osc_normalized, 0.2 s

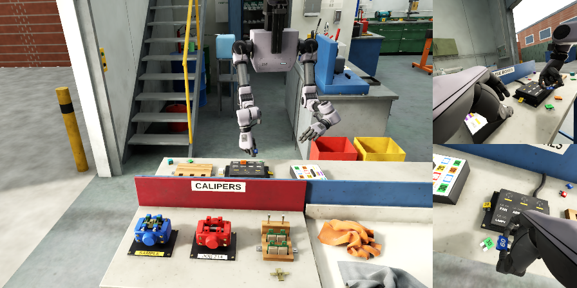R 564 -183 69, -30 40 -86, 86 -26 -43, 13, tips 15 26 108, 22 64 110, 5 44 63, -12 42 57, -27 38 52. L 585 72 147, 8 -66 -74, -77 43 -47, 20, tips 14 -29 124, 22 -64 125, 5 -64 125, -11 -40 66, -27 -38 59. Base. Camera 2066 -403 884, -89 0 -45, 2 100 -3

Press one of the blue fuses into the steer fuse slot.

[0.049, 0.307, 0.081, 0.234, 0.118, 0.159, 1.00, 0.000, 0.000, 0.000, 0.000, 0.000, 0.000, 0.000, 0.000, 0.000, 0.000, 0.000, 0.000, 0.000, 0.000, 0.000, 0.024, -0.170, 0.024, -0.110, -0.070, -0.172, 0.57, 0.000, 0.000, 0.000, 0.000, 0.000, 0.000, 0.000, 0.000, 0.000, 0.000, 0.000, 0.000, 0.000, 0.000, 0.000, 0.000, 0.000, 0.000]
